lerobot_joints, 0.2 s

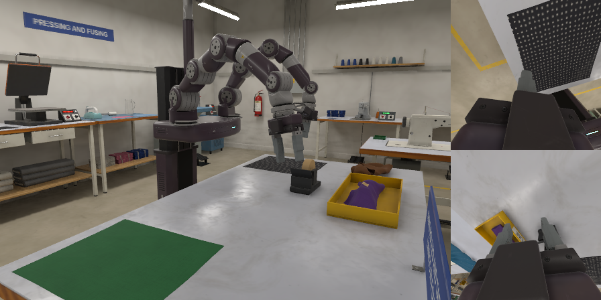R joints 18 50 1 72 -1 43 93, 597 -367 1001, 22 -8 -97, -91 34 -23, 62. L joints 12 26 20 95 11 44 -46, 450 239 984, -4 -14 -99, -43 -89 14, 0. Torso joints 741. Base. Camera 910 -1235 1195, -52 84 -19, 85 52 0
{"right_j1.pos": 18.1, "right_j2.pos": 49.8, "right_j3.pos": 1.3, "right_j4.pos": 72.2, "right_j5.pos": -0.9, "right_j6.pos": 43.2, "right_j7.pos": 93.1, "right_grip.pos": 66, "left_j1.pos": 11.6, "left_j2.pos": 25.8, "left_j3.pos": 19.7, "left_j4.pos": 95.3, "left_j5.pos": 10.7, "left_j6.pos": 43.6, "left_j7.pos": -45.6, "left_grip.pos": 0, "t1.pos": 741.3, "forward.pos": 0.0, "left.pos": 0.0, "turn_left.pos": 0.0}

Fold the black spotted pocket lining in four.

{"right_j1.pos": 17.4, "right_j2.pos": 49.4, "right_j3.pos": 1.5, "right_j4.pos": 72.7, "right_j5.pos": -1.2, "right_j6.pos": 43.2, "right_j7.pos": 93.7, "right_grip.pos": 66, "left_j1.pos": 11.5, "left_j2.pos": 26.2, "left_j3.pos": 19.6, "left_j4.pos": 94.9, "left_j5.pos": 10.6, "left_j6.pos": 43.6, "left_j7.pos": -46.6, "left_grip.pos": 0, "t1.pos": 741.2, "forward.pos": 0.0, "left.pos": 0.1, "turn_left.pos": 0.0}
